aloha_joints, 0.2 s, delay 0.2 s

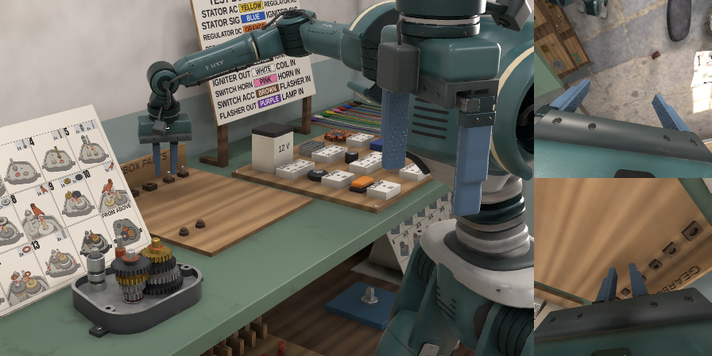R joints 83 85 -100 80 -95 73 -88, 378 -611 87, -1 -13 -99, 100 -10 0, 22. L joints 0 124 14 93 125 -99 10, 362 447 417, 0 0 -100, 0 100 0, 110. Torso joints 454. Base. Camera 696 994 635, -31 -89 -33, -95 33 0
[-0.004, 2.161, 0.239, 1.628, 2.182, -1.732, 0.183, 1.00, 1.443, 1.481, -1.743, 1.390, -1.664, 1.276, -1.531, 0.20, 0.454, 0.000, 0.000, 0.000]

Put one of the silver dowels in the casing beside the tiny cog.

[-0.004, 2.161, 0.239, 1.628, 2.182, -1.732, 0.183, 1.00, 1.366, 1.460, -1.733, 1.068, -1.569, 1.175, -1.922, 0.20, 0.454, 0.000, 0.000, 0.000]
